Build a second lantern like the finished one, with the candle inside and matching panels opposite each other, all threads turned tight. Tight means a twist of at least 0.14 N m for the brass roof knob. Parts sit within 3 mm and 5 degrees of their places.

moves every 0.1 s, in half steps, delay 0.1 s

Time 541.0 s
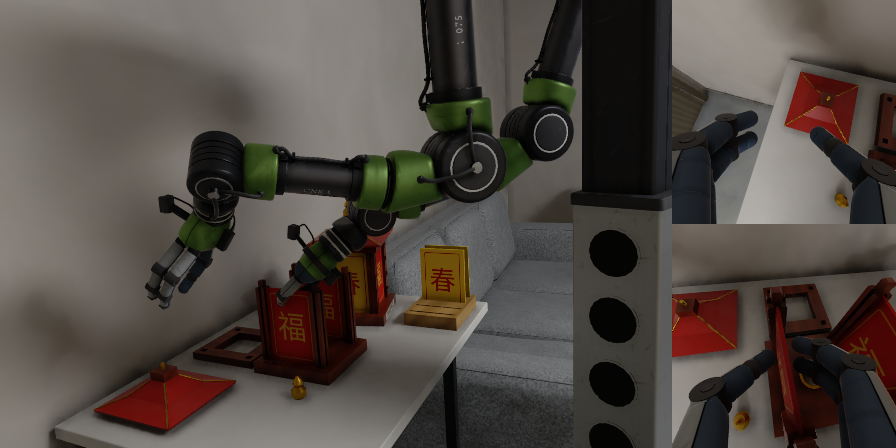C511 R469587511443567548556489582015t500483645i512516647m488516647e591520518 L430565464443582509528510596051t500535646i512466646m488466647e542525456

R512462495t500505498i500495498m500496498
R518442496504496500500t500501500i500499500m500499500
R526434503513492500500t500504499i500497499m500497499
R538434518530480500500t500507498i500495499m500495499
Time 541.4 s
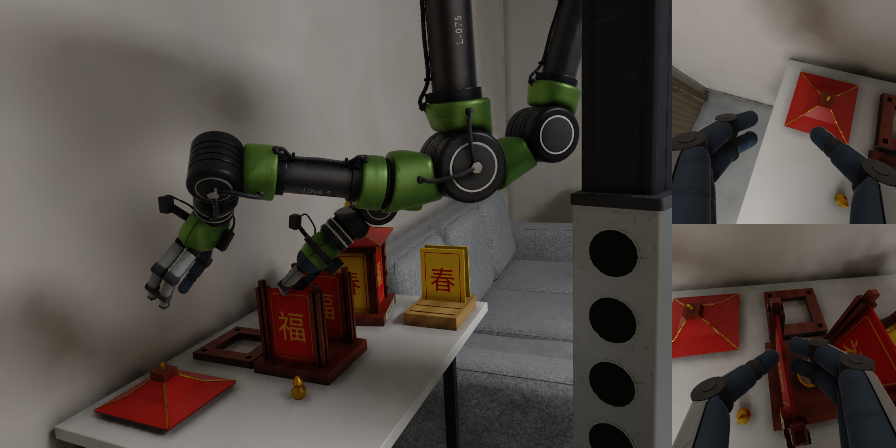C511 R471579511442566548554487583010t500486644i512513646m488514646e595522519 L430565463443582509528509596051t500535646i512466646m488466647e542525456

R554444536548470499500t500498501i500502501m500501501
R562458549560462498500t500495502
R566468556565458496500
R566476558566456495500
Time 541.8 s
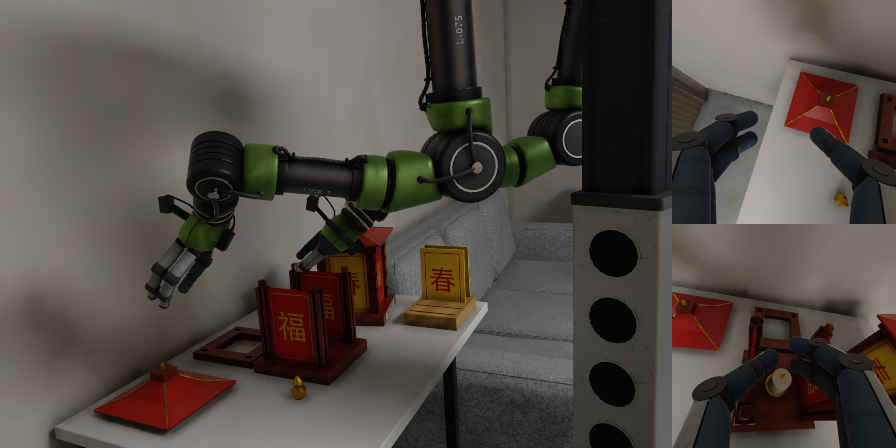C511 R480571518433550554537460584012t500485645i512514646m488514646e608525522 L430565464443582509528509596051t500535646i512466646m488466647e542525456

R565480560567456493500
R565484560566458490500
R566486563567458488500
R566488563567458486500
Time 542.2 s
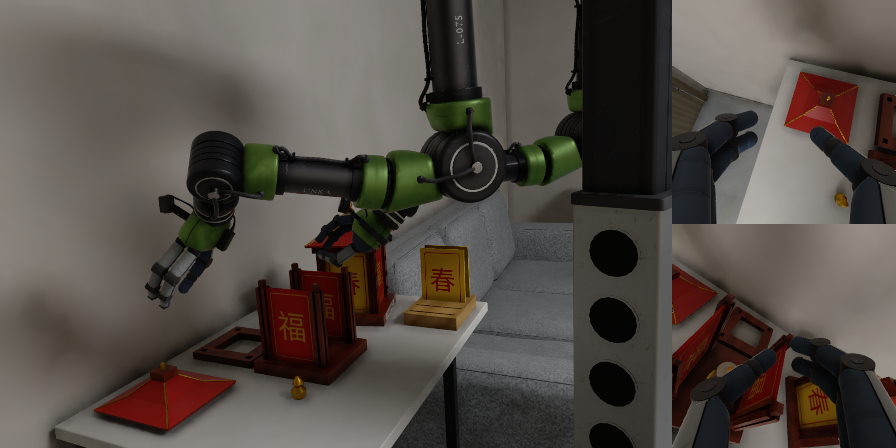C511 R491568529421533551514428568014t500484646i512515647m488514647e622525525 L430565464443582509528509596051t500535646i512466646m488466647e542525456

R568490564568458484500
R568492564565458480500
R570494565566458479500
R572496566565458476500
